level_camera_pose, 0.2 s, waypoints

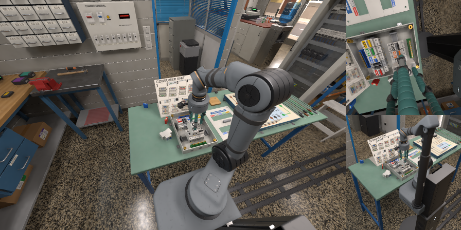R 136 546 438, 8 100 2, 72 -4 -69, 53. Base. Camera 734, 0 73 68, 100 0 0
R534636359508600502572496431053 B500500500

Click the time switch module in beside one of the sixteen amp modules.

R548636365510599503572495431044
